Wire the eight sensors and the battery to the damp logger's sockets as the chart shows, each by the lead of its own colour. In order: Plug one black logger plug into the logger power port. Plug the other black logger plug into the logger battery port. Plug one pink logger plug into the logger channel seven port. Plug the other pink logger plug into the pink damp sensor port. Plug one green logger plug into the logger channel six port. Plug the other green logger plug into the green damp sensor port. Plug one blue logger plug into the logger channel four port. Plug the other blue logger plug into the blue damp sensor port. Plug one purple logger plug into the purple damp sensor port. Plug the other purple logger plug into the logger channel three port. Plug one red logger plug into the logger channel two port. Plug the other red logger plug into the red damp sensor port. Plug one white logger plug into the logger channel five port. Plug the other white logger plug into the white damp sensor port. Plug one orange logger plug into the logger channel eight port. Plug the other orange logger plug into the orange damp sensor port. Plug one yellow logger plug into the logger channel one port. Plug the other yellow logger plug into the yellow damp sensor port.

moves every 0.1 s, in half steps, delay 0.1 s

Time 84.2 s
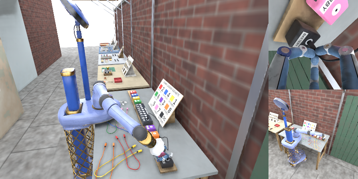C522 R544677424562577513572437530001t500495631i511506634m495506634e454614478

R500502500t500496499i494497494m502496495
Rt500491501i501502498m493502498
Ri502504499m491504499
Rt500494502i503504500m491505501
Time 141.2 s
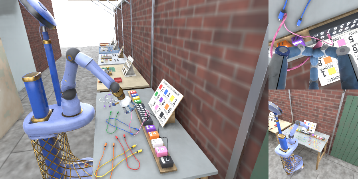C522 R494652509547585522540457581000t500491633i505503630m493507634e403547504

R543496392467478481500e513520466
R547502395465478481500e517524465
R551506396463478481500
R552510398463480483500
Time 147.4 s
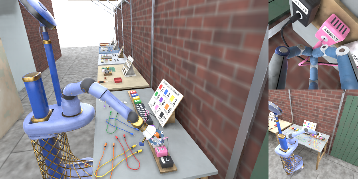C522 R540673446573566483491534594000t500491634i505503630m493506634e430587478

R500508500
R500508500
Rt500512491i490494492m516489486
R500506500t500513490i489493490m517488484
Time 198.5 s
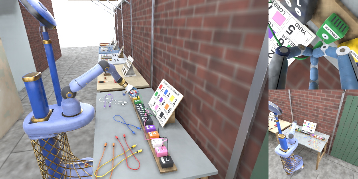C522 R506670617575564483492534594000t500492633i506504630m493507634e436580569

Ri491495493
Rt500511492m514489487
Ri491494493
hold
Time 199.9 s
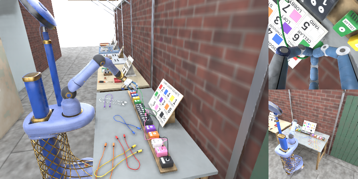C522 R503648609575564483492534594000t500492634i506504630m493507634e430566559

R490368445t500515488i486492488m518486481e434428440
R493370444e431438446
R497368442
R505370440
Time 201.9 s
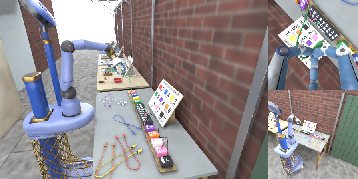C522 R474604574553580472481543588000t500492634i506504630m493507634e383537537

R460602539511500474500
R470596541514500470500
R481596547514500470500e568512509
R491600557513500476500e616530522
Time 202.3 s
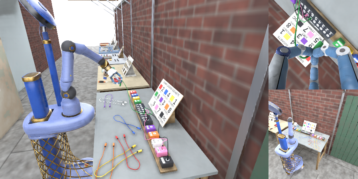C522 R467626583569569478490539592000t500493634i506504630m493507634e389538539

R501604567511500484500
R518604577506500491500
R538596577
R565578574502498498500
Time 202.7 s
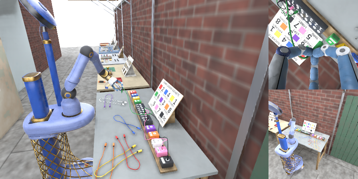C522 R470645597574565481493535593000t500493634i506504630m493507634e412548547

R587554568502498498500
R605534557e563570533
R615524549e555568523
R605528535e543562520
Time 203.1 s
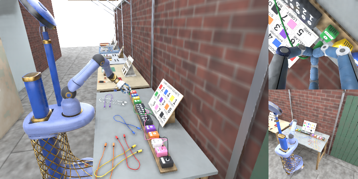C522 R489657612574565482493535593000t500493634i506504630m493507634e429565559

R585536525e535558519
R560540516
R542540506
R524530501
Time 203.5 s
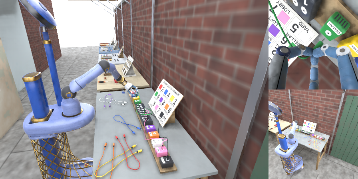C522 R505665617574565482492535593000t500493634i506504630m493507634e437578564

R515518499
R506508499t500513490i488492490m517487484
Rt500511492i491494493m514488487
hold
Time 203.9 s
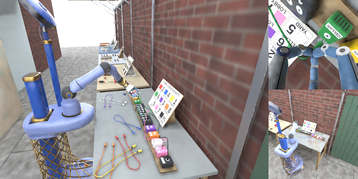C522 R507669617575564483492535594000t500492634i506504631m493507635e439582566

hold
hold
R500502498503500493500
R498506498507500487500
R498512498506500491500
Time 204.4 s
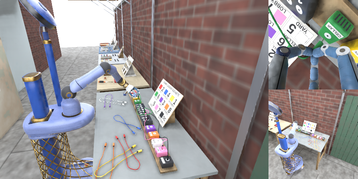C522 R507669617577562484493533594000t500492634i506504631m493507635e439582566

R500512500503500494500
R500512500
R498512500
R498516498
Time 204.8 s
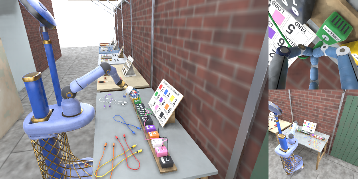C522 R507672617579559485494531595000t500492634i506504631m493507635e439584567

R500518498
R500520500t500512491i490494492m515488486
R502524500t500513490i488493490m517487484
R500522500t500515488i487492488m518486482
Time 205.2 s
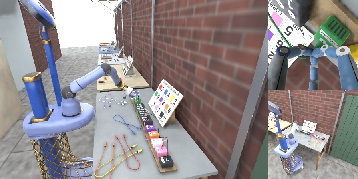C522 R507675617580559485495531595000t500492634i505504630m493507634e440585568

R500524500i486492488m519486481
hold
hold
R500508498
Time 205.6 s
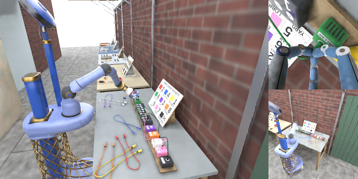C522 R507676617580559485495531595000t500492634i505504630m493507634e440586568

R500500498i487492488
R500498498t500510491i491494492m513489486
Rt500500496i500500498m502495494
Rt500493499i507504502m494500498
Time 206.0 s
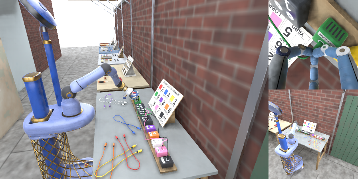C522 R507676617579559485494531595001t500492633i506504630m493507634e439585568

Rt500492500i508504503m493501499
R498498500t500494501i507504503m493501500
Ri505503502m496501500
Rm499500500
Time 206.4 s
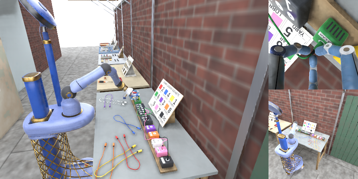C522 R507676617579559485494531595015t500484633i513508632m486508632e439585568

Rt500498500i503502501m499501500
Rt500495500i505503500m496502500
Ri506503500
Ri506503501
Ri506503502m499501500
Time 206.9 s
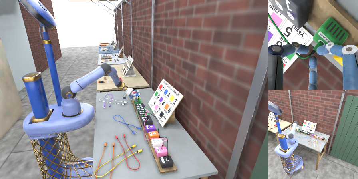C522 R507675617579559485494531595022t500480633i515509631m483509632e439585568

Ri506503502
Ri506503502
R496496501i506503502
R492488500i507503503e501494494
R486474497
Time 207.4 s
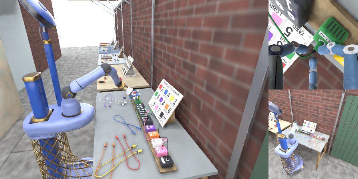C522 R506675617579559485494531595026t500479633i519511632m482510632e439584567

R481460492498500502500i500500501
R472446478495500505500i497498499
R467438461490502508500i496498499
R465436436485500513500
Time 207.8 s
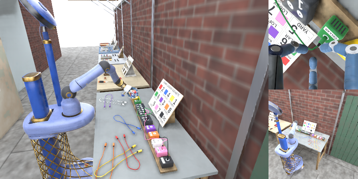C522 R501665614578561484493534594027t500479633i520511633m482510632e435574562

R469440419482500519500
R472450403482500521500e470438433
R477462398482500521500e470448431
R482472391481500523500
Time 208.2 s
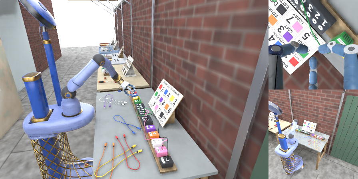C522 R495655598571567477489543590025t500479633i518510633m482510632e430563552

R485482387481500523500
R487492386484500521500
R492500384484500519500
R494508385486500520500e479482451
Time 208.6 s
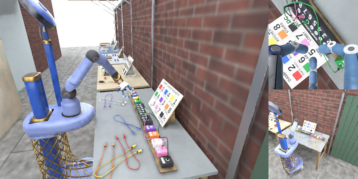C522 R491651571559574468479552583025t500479633i518510633m482510632e421552536

R495514387486498522500e487488453
R497522387486498522500e494496458
R499530390486498520500e501502462
R502540394488498520500e513512462
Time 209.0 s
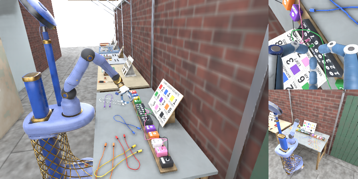C522 R490655546548578461469557576025t500479633i518510633m482510632e419550527

R503550399488498520500
R506558403488498520500
R506562414491498517500
R505566423493498513500
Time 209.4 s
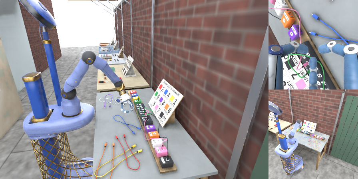C522 R490667524537581455459558571025t500479633i518510633m482510632e425556519

R504566438494498509500
R505556454497498506500
R504544468e525532478
R502530478498500500500
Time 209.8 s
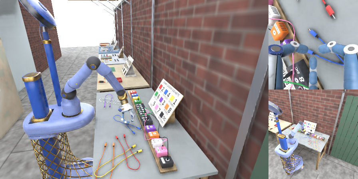C522 R491680511532582453454557568025t500479633i518510633m482510632e432563514

R502518488
R501508496
R500502498
hold
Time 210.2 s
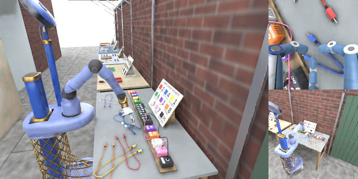C522 R491684509532582452455558568025t500479633i518510633m482510632e434565513

hold
R505508493
R509520483500502500500
R510532478
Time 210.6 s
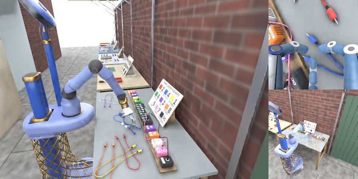C522 R492686507532582452455558568025t500479633i518510633m482510632e435567512

R511536476
R510532481502500500500
R506526491
R501518496
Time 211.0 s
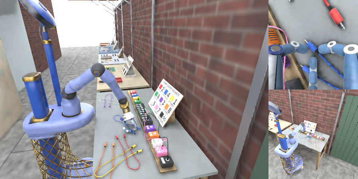C522 R494693503531582452455557569025t500479633i518510633m482510632e439572510

R500512500t500502500i497499500m502499500
R500510500t500504500i496499500m504498500
R500510498t500504500i495499500
Rt500504500i495500500m505500500
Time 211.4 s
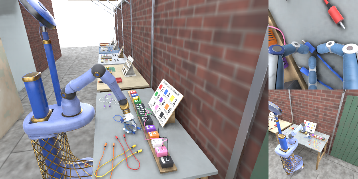C522 R494694504531583453455556569019t500483633i516506632m484507632e439573510

Rt500504500i495500501m505500501
Rt500499500i495500501
Ri495500500m505499500
Ri495499500m505499500
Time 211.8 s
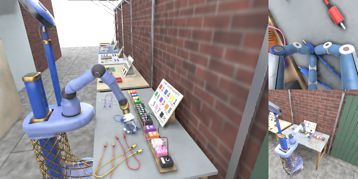C522 R494694503531582453455557569012t500483632i512504633m488505632e439573510

Ri499502500m505499500
R502504498m505499500
R502498498t500501500i498502500m501501500
R500486498t500504498i493499497m504499497
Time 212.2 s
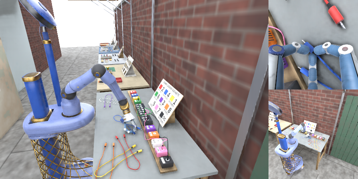C522 R494694503531582453455557569010t500482633i512504633m492504633e439573510

R500474498m504499496
R500460500t500504498i493497496m506498496
R500452500t500503499m507498496
R500456500t500503499i492497495m508497495e476474497
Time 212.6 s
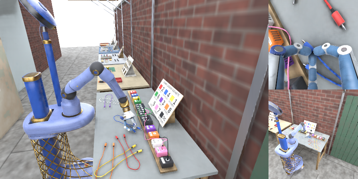C522 R495687503531582452455557569006t500486630i509504632m491503632e436569511

R500468500t500503499m509497494
R500484500t500503499i490496494m510496494
Rt500503499i490496493m510496493
Rt500504499i489495493m511496492
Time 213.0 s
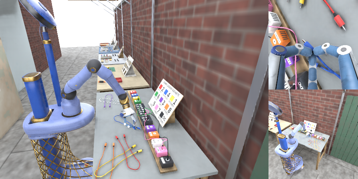C522 R494682503531582452455557569003t500490629i509502632m492502633e432565510

Rt500503499i488496492m512496491
R500496500500502500500t500504499i487495491m513496491
R499486504503504496500t500504498i486495490m514495490
R500472508507504493500t500504498m515495489
